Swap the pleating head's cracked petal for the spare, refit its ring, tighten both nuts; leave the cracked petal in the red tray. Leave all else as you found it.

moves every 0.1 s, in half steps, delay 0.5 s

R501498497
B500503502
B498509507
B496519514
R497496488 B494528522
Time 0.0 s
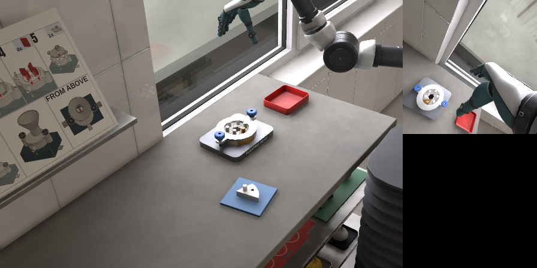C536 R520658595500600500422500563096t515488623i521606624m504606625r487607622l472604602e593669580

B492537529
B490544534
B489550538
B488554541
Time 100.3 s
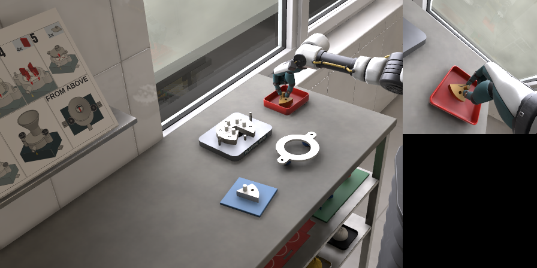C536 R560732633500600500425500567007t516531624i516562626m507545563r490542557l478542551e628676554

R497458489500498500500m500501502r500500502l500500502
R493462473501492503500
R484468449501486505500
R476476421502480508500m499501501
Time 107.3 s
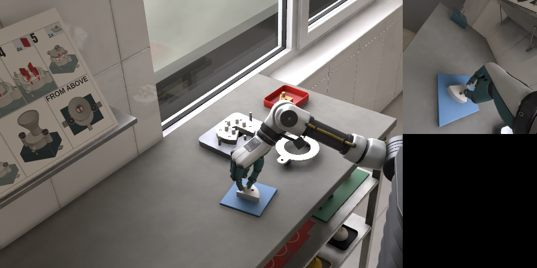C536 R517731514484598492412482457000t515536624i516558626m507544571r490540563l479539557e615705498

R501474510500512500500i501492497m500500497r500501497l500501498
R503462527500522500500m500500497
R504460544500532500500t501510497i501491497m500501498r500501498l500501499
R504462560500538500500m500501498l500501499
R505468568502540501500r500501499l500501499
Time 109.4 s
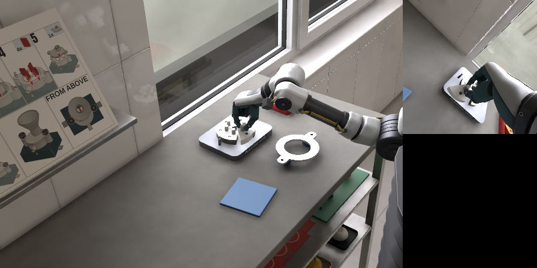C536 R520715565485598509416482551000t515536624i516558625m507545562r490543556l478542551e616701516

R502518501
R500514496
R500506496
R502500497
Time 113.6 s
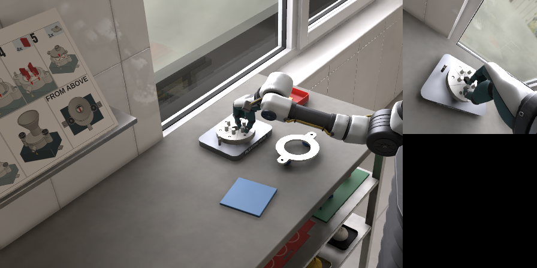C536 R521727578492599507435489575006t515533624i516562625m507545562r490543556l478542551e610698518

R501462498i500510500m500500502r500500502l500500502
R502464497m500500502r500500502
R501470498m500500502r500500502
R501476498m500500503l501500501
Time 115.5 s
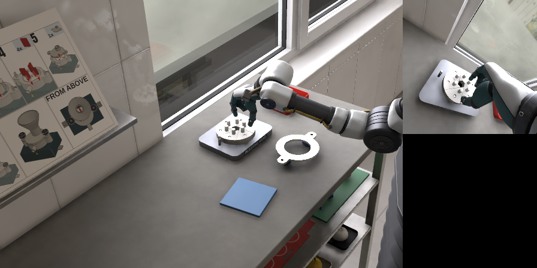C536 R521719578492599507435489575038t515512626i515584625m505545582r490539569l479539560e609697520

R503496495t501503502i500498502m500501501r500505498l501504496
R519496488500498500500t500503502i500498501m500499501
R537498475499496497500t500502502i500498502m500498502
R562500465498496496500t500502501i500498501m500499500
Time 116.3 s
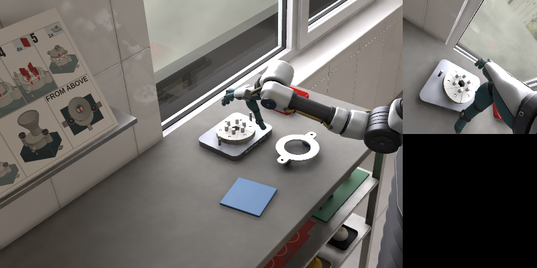C536 R522718577492599507435489575096t515466608i521628609m504628610r487628606l470622586e610698520

R591512447496492495500
R578516453496494495500m500500501
R563520463498494496500
R540522475
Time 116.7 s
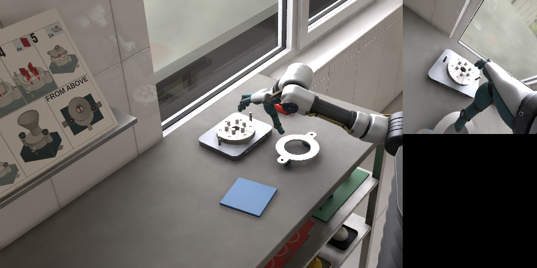C536 R536719570494600506432491573096t515467610i521627610m504627610r487628607l470623586e625702519

R520520486498498499500
R506516494
R499512497
hold
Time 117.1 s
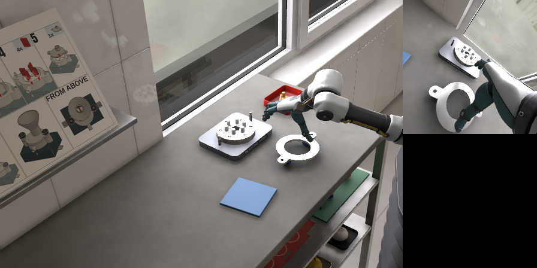C536 R554722560496600504428494569096t515467609i521627610m504627610r487628607l470623586e646704518

hold
hold
hold
hold
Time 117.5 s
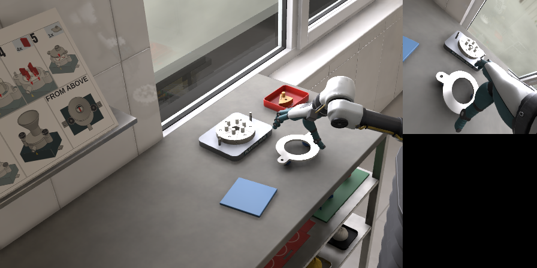C536 R560727556496600503427495568096t515467609i521627610m504627611r487628607l470623586e654703517

hold
R497498498
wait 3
R499516497
R499532497501498498500
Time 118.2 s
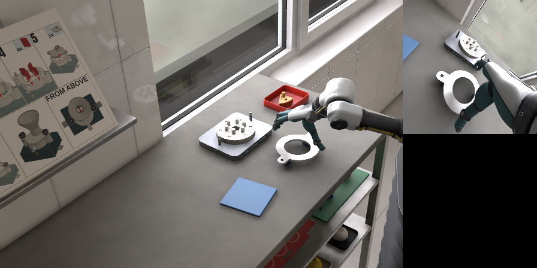C536 R560728556497600503427496568096t515467609i521627610m504627611r487628607l470623586e653703517

R499540497
R498534499
R498530499
R499526497
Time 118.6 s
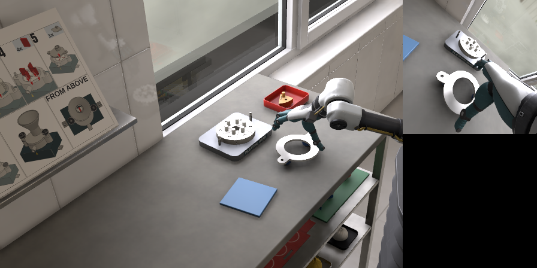C536 R560728556496600503427495568096t515467609i521627610m504627611r487628607l470623586e653703516

R499516497
hold
hold
Rt500501503i500495504m500495504r500496504l501498503
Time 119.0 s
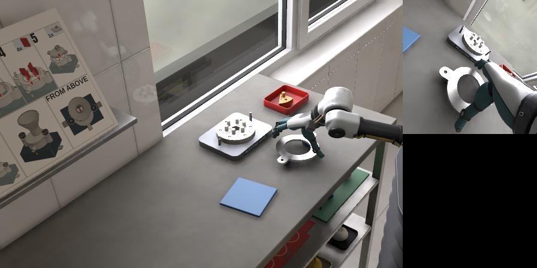C536 R560735556497600503426496568096t515467609i521627610m504627611r487628607l470623586e653704513

Rt500503503
Rt500504504i500495504m500495504r500495504l501497503
Rt500504503i500496504m500495504r500495504l501496504
Rt500499499i500496504m500495504r500495504
Ri500499501m500495504r500495504l501498503
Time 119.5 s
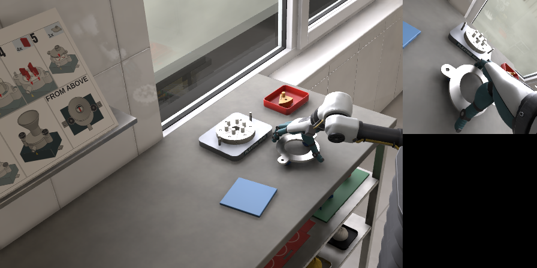C536 R560738556497600503426496568096t515467608i521627610m504627611r487628607l470623586e654705512

Rm500494504r500494504l500497503
Ri500500499m500494503r500494504l500496504
Rt500501501i500496502m500499500r500494503l500493506
Rt500511506i500490504m500496500
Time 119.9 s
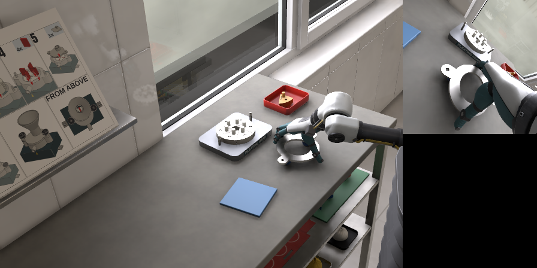C536 R560738556497600503426496568096t515469612i521621614m504621616r487622612l471619590e654705512

Rt500522511i500484506m500492501r500496501
Rt501529512i500482506m500489502r500495502
Rt500524509i499482506m500488502r500494502
Rt499526509i499478508m500485504r501493502l500496502
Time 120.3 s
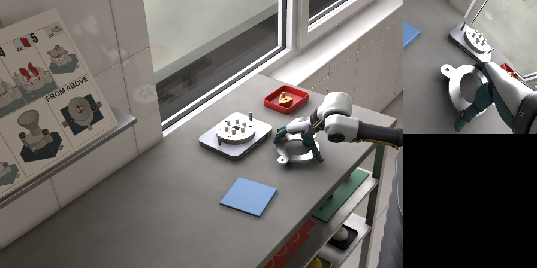C536 R559738556497600503426496568096t515467610i521621615m504615621r487615617l472614595e653705512

Rr501493502
Rt498525507
R499500497500500500500
hold
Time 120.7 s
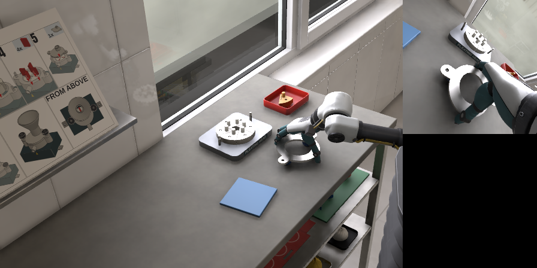C536 R560738556497600503426496568096t516476616i521616617m504613620r487612618l472609599e654705512

Rt498524507
R499494497
R499484497t497523507m501485503
R497472498
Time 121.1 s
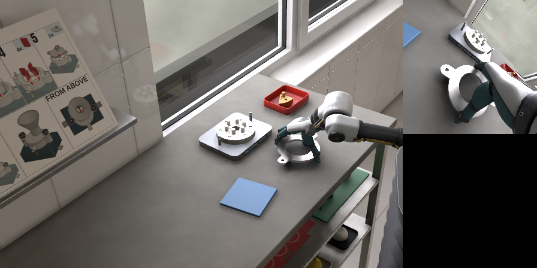C536 R560738556497600503426496567096t516477617i521616618m504612622r487611619l472605601e654705512

R497466498t496522506m501487502
R498472499t501533508i500480506m500488503r500496502l500499502
R498480499t502530503i500481504m500487501r500491502l500490506
R498486499t502528502i500484503m500488500r500492502
Rt500479498i501500499m500496500r500495500l500499500
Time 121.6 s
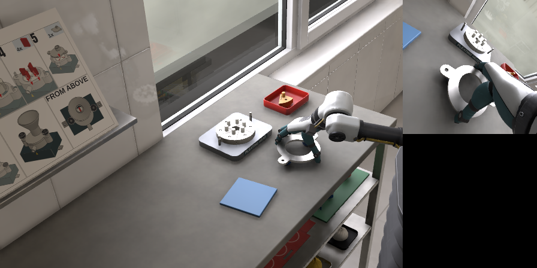C536 R560737556497600503426496567096t517476617i521615618m504611622r487610619l472605601e654705512

Rt499478498i501510498m499495500r500497499l501498501
Rt500485498i501509498m499495500r499497499
Rt500499499i500499499r500496500l500503498
Rt500503500i500497500m500495500r500494500l500498501
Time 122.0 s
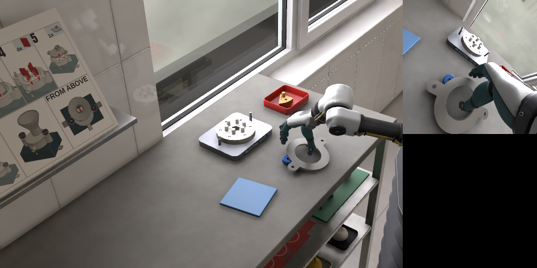C536 R560732556497600503426496567068t515509625i520589626m504594626r488602622l472603603e653704514

Rt500503500i500495500m500495500l500495502
Ri500495500m500495500r500495500
Rt500503500m500495500r500495500l500496501
Rt500503500i500495500m500495500r500495500l500492501
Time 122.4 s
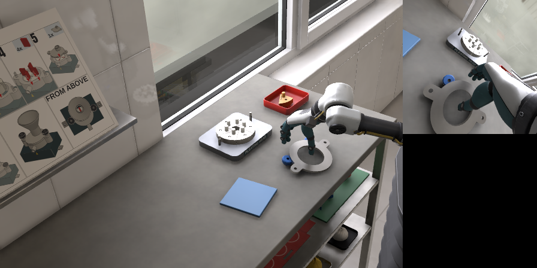C536 R560731556497600503426496567074t515499625i521591626m504585625r488595621l472597606e653704515

Ri500495500m500495500r500495500l500492501
Rt500503500i500495500m500495500r500495500l500493501
Rt500503500i500495500m500495500r500495500l500494500
Rt500503500i500495500m500495500r500495500l500495500
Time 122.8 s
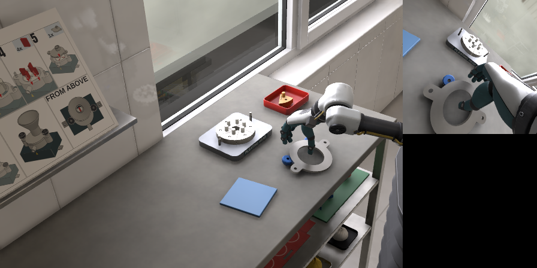C536 R560731556497600503426496567065t515502625i521585625m504579625r488589621l472593608e653704515

Rt500503500i500495500m500495500r500495500l500495500
Rt500504500i500495500m500495500r500495500l500495500
Rt500504500i500495500m500500499r500495500l500495500
Rt500505500i500495500r500495500l500495500
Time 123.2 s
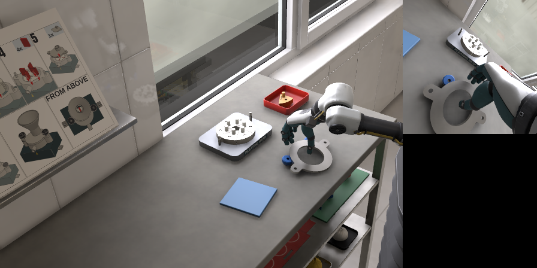C536 R560731556497600503426496567055t515505625i521579625m504572625r488583621l472584609e653704515

Rt500505500i500495500m500502500r500495500l500495500
Rt500506500i500495500r500495500l500495500
Rt500506500i500495500r500495500l500495500
Rt500507500i500499500r500495500l500495500
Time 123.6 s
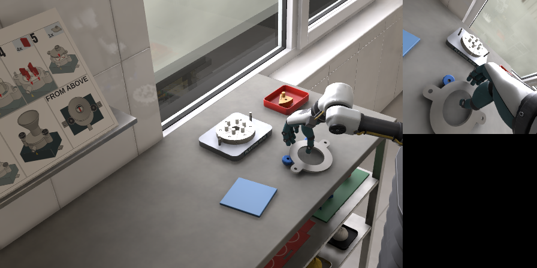C536 R560731556497600503426496567046t515509625i521573625m504567626r488576621l472577609e653704515

Rt500507500r500495500l500495500
Rt500507500r500495500l500495500
Rt500507500r500495500l500495500
Rt500507500r500495500l500495500
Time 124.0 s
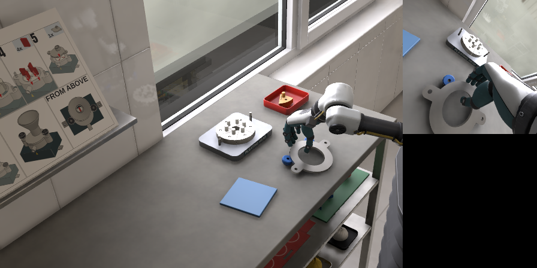C536 R560731556497600503426496567038t515515625i521567626m504569625r488570621l472570609e653704515

Rt500506500r500495500l500495500
Rt499506500r500495500l501495500
Rt499506500r500495500l501495500
Rt500506500r500495500l500495500
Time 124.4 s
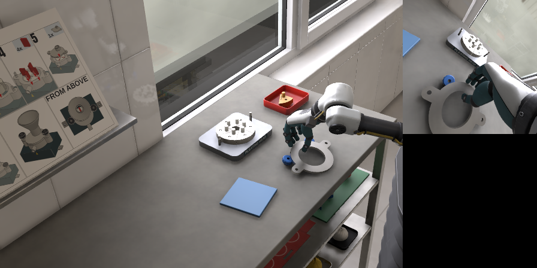C536 R560731556497600503426496567029t515523625i521566626m504569626r488564622l472564609e653704515

Rt501509497i500494499m500497499r500504500l500506500
Rt501510497i500493499m500496499r500504499l500507500
R499498497t501508497i500494499m500496499
R499486497t500499500i500501500m500503501r499508501l499508501
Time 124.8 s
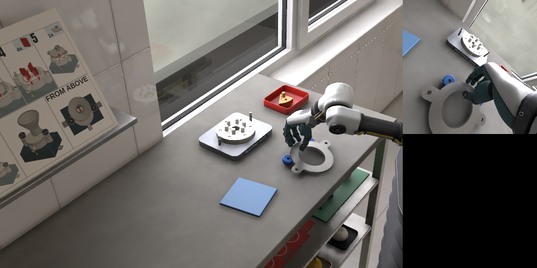C536 R560731556497600503426496567021t515531625i521566626m504569626r488557622l472558609e653704515

R499472497t500481502i500516501m500516502r500518502l497520502
R498462499t499465501i500527500m500525501r500524501l498526500
R498462499t500468500i500524499m500521499r500524499l501523497
R498474499r500515499l502513496
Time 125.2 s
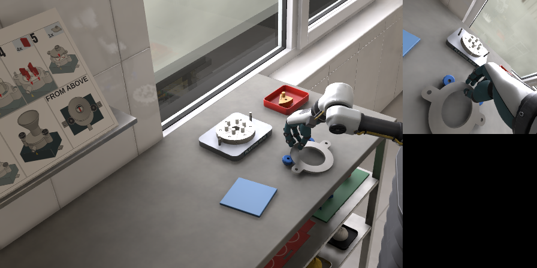C536 R560731556497600503426496567013t515537624i521564626m504567625r488559622l472560609e653704515

Rr500508499l502506498
hold
hold
hold
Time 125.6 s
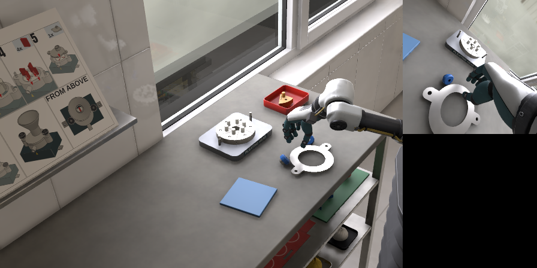C536 R560727556497600503426496567043t515521626i521578627m504580627r487576623l470580611e653703517

hold
hold
hold
Rt500499500i499502500m500496500r500499500
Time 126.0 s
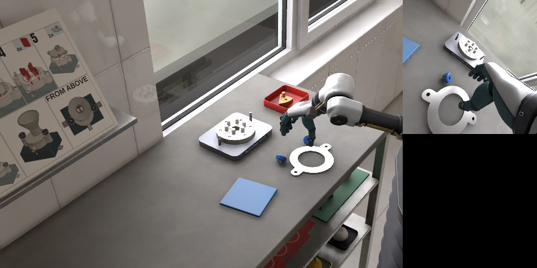C536 R560724556497600503426496567074t515502624i521591625m504592625r487592622l472593608e653703518

Rt499495500i497507500m501479493r500487498l501495502
Rt500490500i496511500m501458472r501461484l504468501
Rt500488499i495511499m502459456r502452460l507448482
Ri498507498m499478463r503466449l506454457
Rt500496499m500492481l501480456
Ri498502499m501499496l500499472
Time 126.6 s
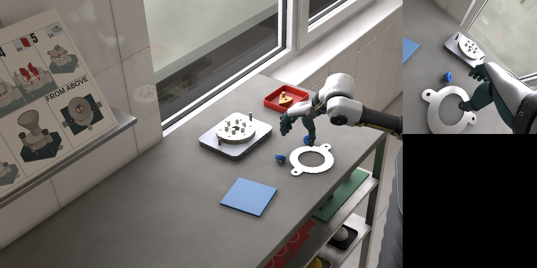C536 R560724556497600503426496567075t515502624i521592625m504591625r487592622l472594608e653703518

Rm501499495r500501496l500502489
R498498496500502500500t500504501i499496500r500500498
R493500492502512497500t500511501i500488500
R486502485503526490500t500513501i500489500
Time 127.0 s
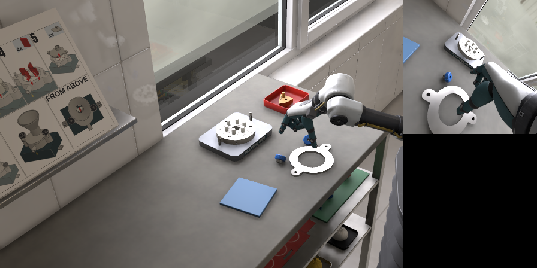C536 R560724556497600503426496567070t515490624i517603625m505545583r489541583l479540589e653703518

R482504480503536488500t500513500i500493499
R478504478504538486500t500512500i500490500
R480506479505538487500t500512500i500488500
R481504482505536487500t500512500i500489500
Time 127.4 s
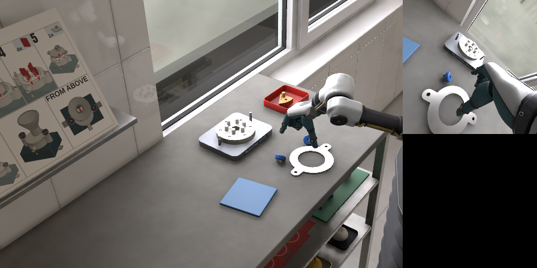C536 R560724556497600503426496568069t515489623i515601625m506544575r490540566l478539560e652703518

R483504481505536487500t500502500i500499500
R482504480505536487500t501513498i501488498m500500498r500501499l501501498
R482506480503536488500t500502500i500496500m500500499r500501500l501500500
R481504482503536488500t500503500m500500501r500500501
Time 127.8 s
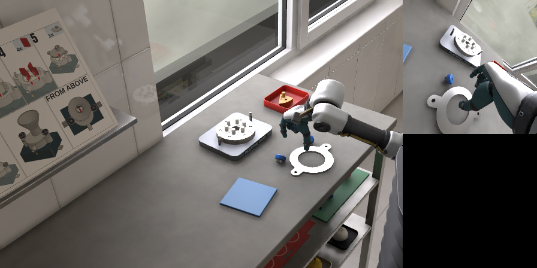C536 R557726553505600504442499582045t515505624i515588626m506544574r490540566l478539560e637708503

R484502484503530490500t500508499i500492499m499500500r499500500l500500499
R489502487502522492500t500501500i500501500m500500501r499500500l499500500
R493500492503514495500
R497498494502510497500i499505501r500500501l500500501
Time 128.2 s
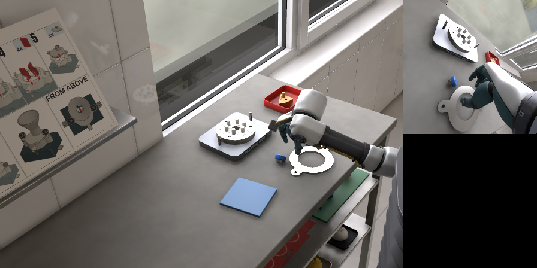C536 R554727550515599505464500593029t515516624i516577625m506544574r490540566l479539559e623708492

hold
hold
hold
hold
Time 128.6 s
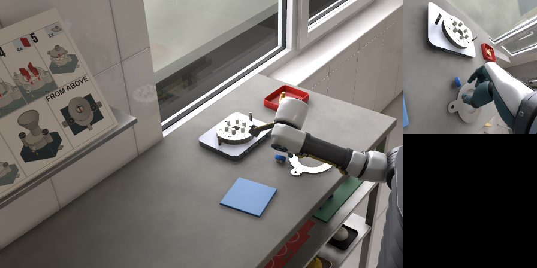C536 R551728547522597503484500599018t515524624i516569625m506543574r490540566l479539559e613705488

hold
R503498499
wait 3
R512492507501486498500t500497500i500502499
R521490519502470497500
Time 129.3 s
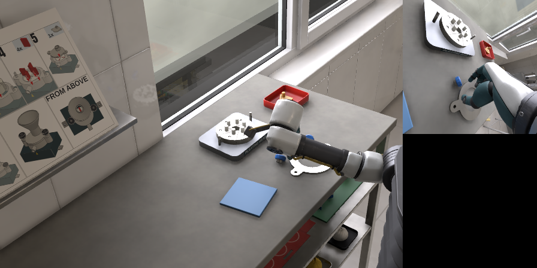C536 R550728546524597503488500599024t515520624i515574626m506543575r490540566l478539560e611705488

R527488525503462495500i500502500
R528490528505460496500
R529492526505460496500
R529492526505460496500
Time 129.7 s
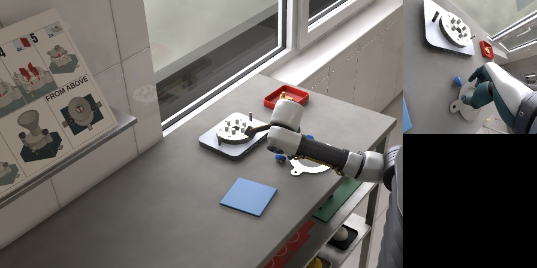C536 R551728546524597503488500599024t515520624i515574626m506543575r490540566l478539560e611705488

R526494527503462495500
R526494527503462495500
R526496527503460495500
R528498528504460498500
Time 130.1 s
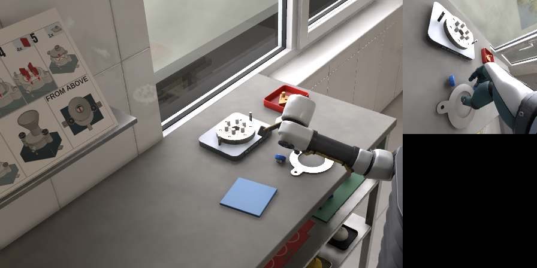C536 R555727551525596510466499594028t515517624i515577625m506543575r490540566l478539560e619707491

R528500528504460498500
R529502526503462495500
R527502525503462495500
R525504524503464495500
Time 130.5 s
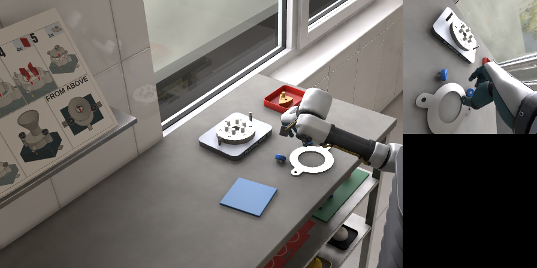C536 R561726557525595519442499582028t515517624i515577626m506543575r490540566l478539560e631709498

R520502521504468498500
R516502516501476498500
R509500508500484500500
R505498503501492498500
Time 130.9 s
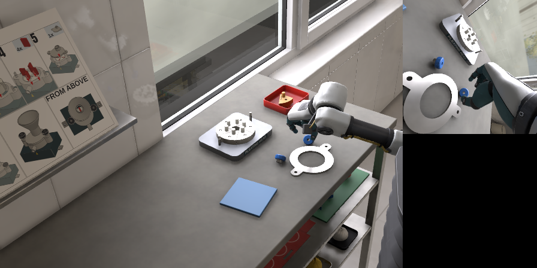C536 R566727564521594528422499563028t515517624i515577626m506543575r490540566l478539560e646706510

R500498500501496498500
hold
hold
hold
